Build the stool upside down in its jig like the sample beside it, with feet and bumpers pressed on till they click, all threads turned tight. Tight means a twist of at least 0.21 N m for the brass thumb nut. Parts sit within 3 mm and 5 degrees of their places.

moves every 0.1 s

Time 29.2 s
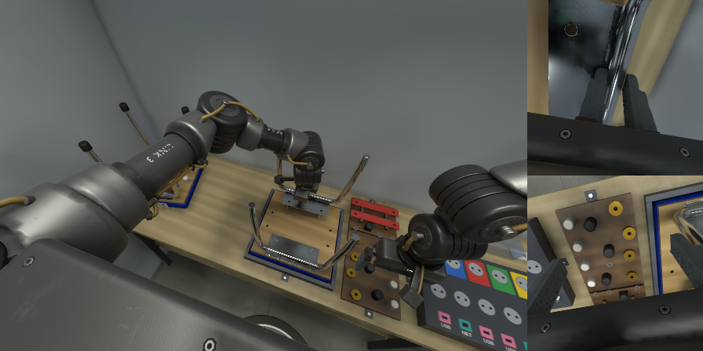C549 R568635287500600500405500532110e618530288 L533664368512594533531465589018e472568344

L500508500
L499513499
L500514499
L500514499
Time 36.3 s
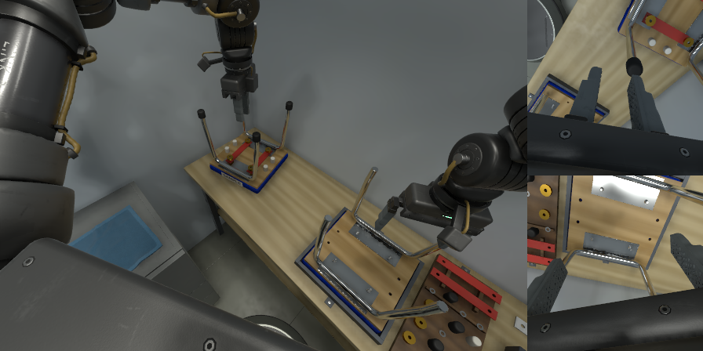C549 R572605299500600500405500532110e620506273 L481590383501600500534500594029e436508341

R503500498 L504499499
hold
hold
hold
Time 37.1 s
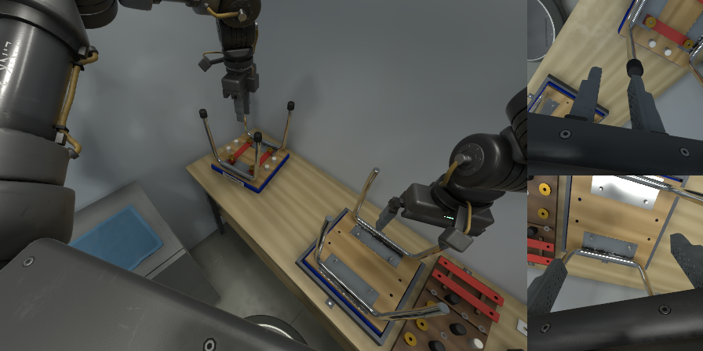C549 R572605299500600500405500532110e620506273 L482590383500600500534500594029e436508341

R509505493500505500460
R518512486500511500460
R528518478500516500460
R535522473500520500460
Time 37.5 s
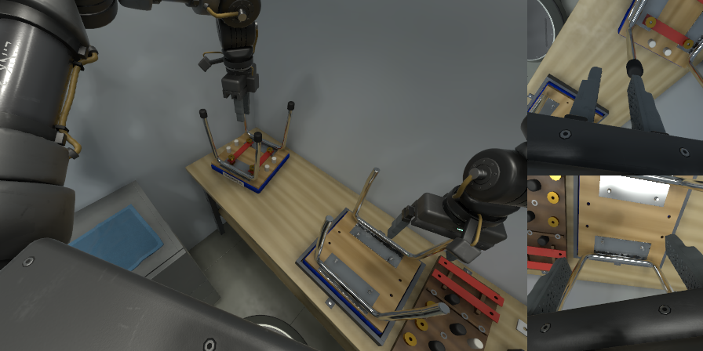C549 R579609294500600500410500545093e627510268 L482590383501600500534500594029e436508341

R539524471500523500460
R540525472500524500460e537534465
R539528476500525500473
R539530482500526500500
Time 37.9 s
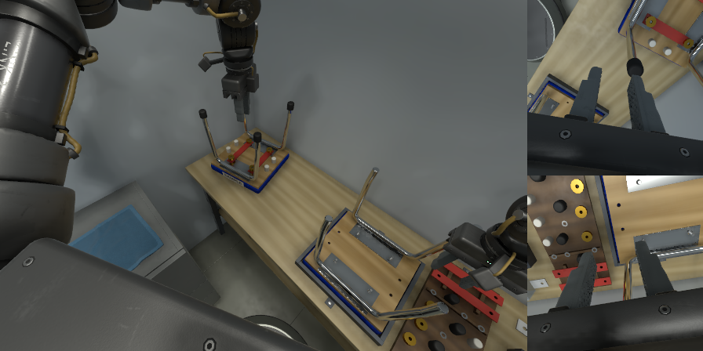C549 R595620283499600500431499572037e642523254 L482590383500600500534500594029e435508342

R540533487500528499500
R541535490500529499500e521539466
R541536492500529499500
R540536492500529500500
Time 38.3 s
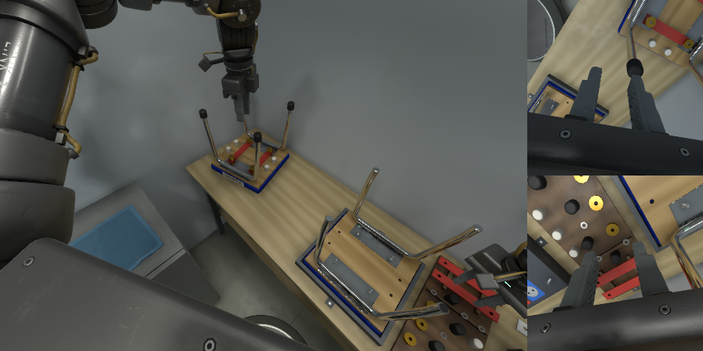C549 R612635278500600500466500594037e651538240 L482590383500600500534500594029e436508341

R540535493500530500500e510531470
R540535494500530499500e508529473
R540535499500531499500e505527482
R540535505501532499500
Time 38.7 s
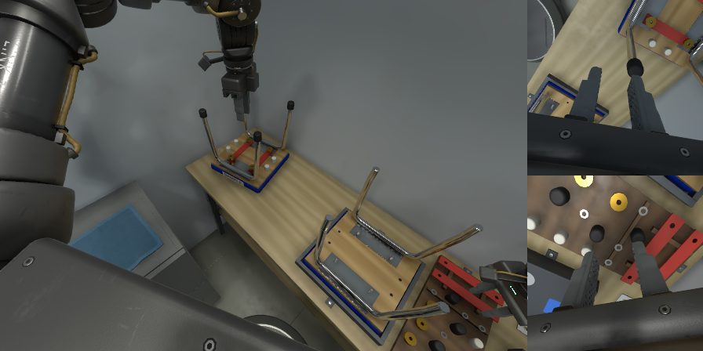C549 R629649276500600499510501599037e654550230 L482589383500600500534500594029e436508342

R540534510501533500500
R539534513501534500500
R536533514500532500500
R533532514500529499500
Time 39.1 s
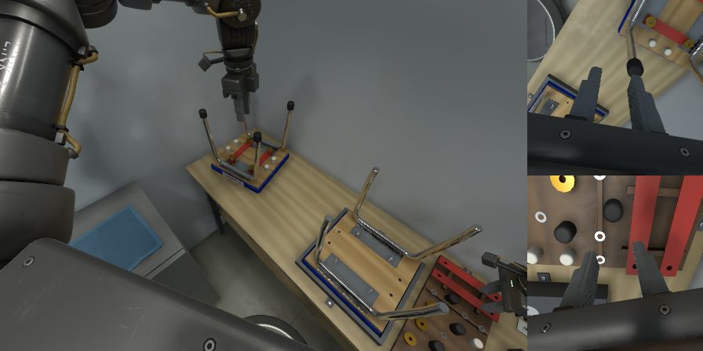C549 R646664280499600499555501583037e653558233 L482590383500600500534500594029e436508341

R523526511501521499500
R514520508501513499500
R506511504501506500500
hold
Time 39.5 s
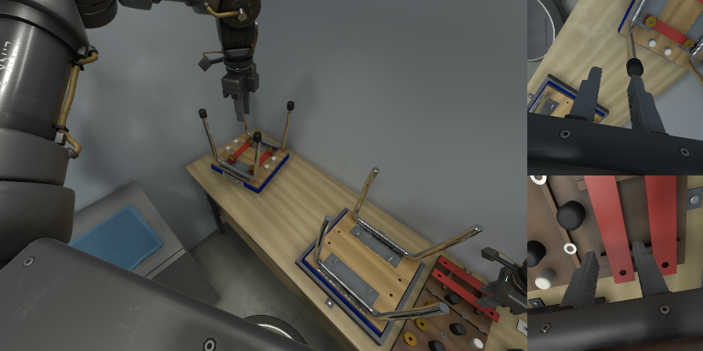C549 R653673284500600500572500569037e652563237 L482590383500600500534500594029e435508341

hold
hold
hold
hold
R499500501
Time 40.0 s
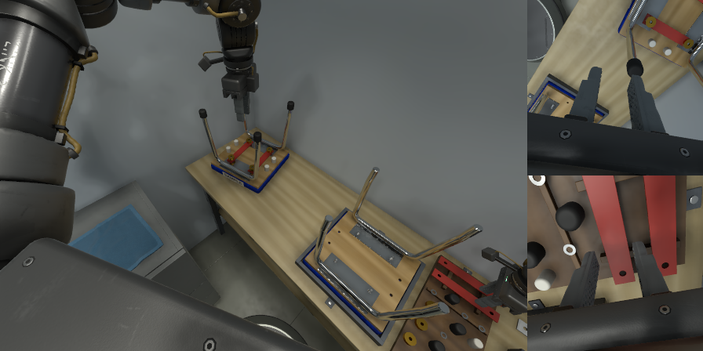C549 R653673284500600500572500569037e652563237 L482590383500600500534500594029e436508341

hold
hold
hold
R500505500
R500511499
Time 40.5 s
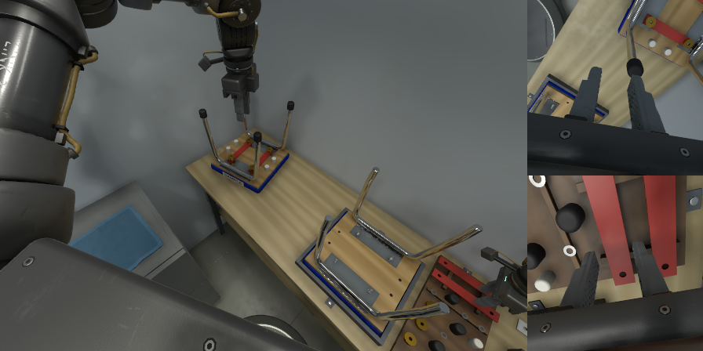C549 R653674284500600500572500569037e652564238 L482590383500600500534500594029e436508342

R500517499
R499519499
R499517500
R500513499
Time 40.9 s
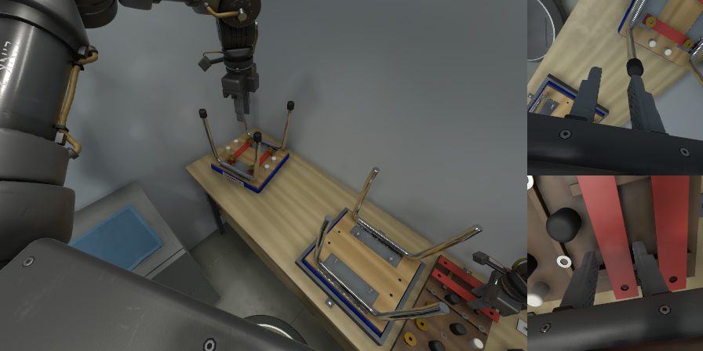C549 R653681284500600500572500569037e651568240 L482590383500600500534500594029e436508341

R500507500
hold
hold
R500500500500500500463
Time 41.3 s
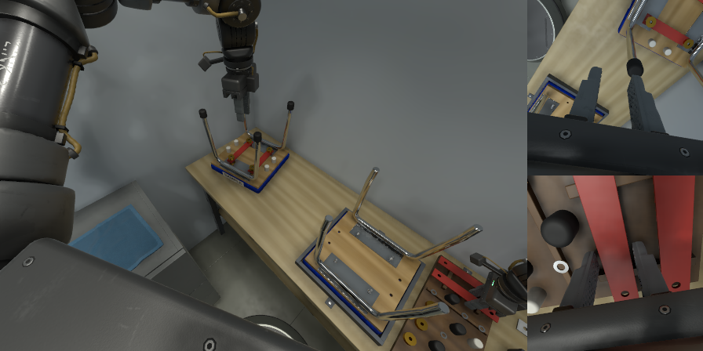C549 R653683284500600500572500569037e650569240 L482590383500600500534500594029e436508341

hold
hold
hold
hold
hold
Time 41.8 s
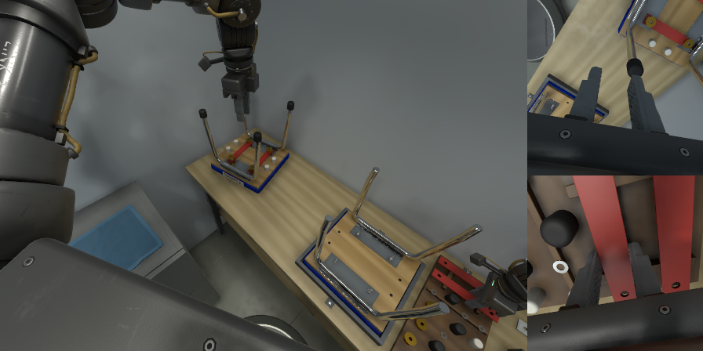C549 R653683284500600500572500569029e650569241 L482590383500600500534500594029e436508341

R500491500
R499480500
R496467499
R492459496e506474486
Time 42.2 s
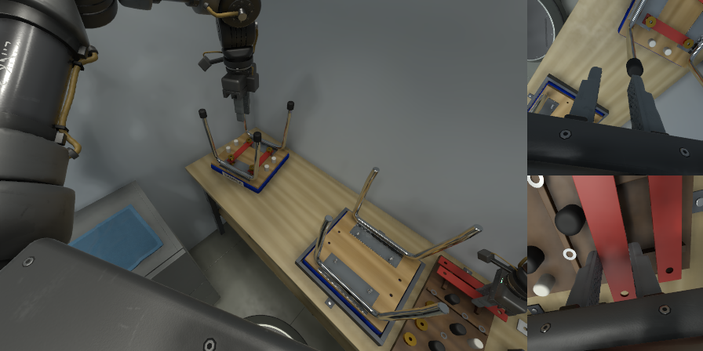C549 R652674283500600500572500569029e651565237 L482590383500600500534500594029e435508341

R486451495e506472483
R482447494
R481446492
R481445492
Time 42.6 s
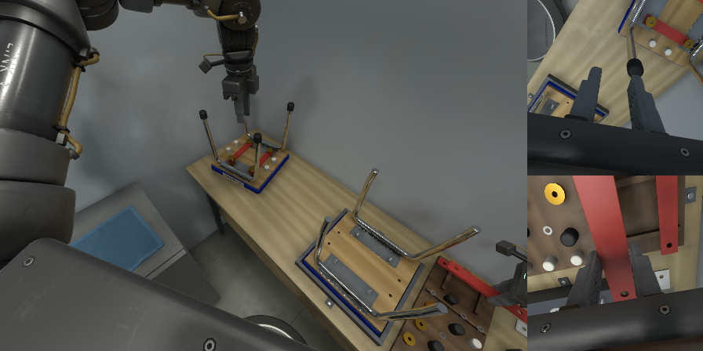C549 R645653280500600501572499569029e654555229 L482591383500600500534500594029e436508342

R480445492
R480444493
R480445493e498473493
R479445493499501500500e497467495
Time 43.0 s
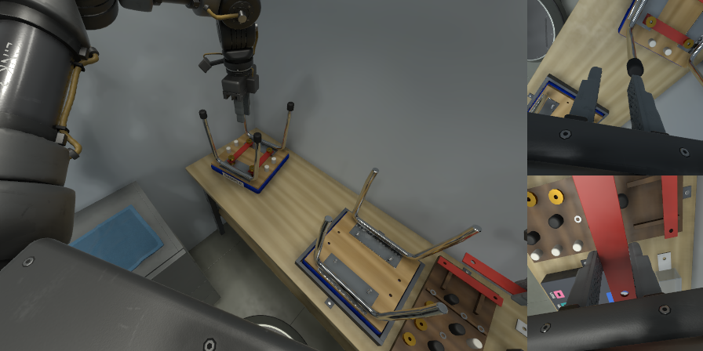C549 R637629277500600501572499569029e654545223 L482590383500600500534500594029e435508342

R477450495499504500500e496465498
R474458499499508500500e495469506
R467473507499517500500e494475520
R460488515500526501500e492481532
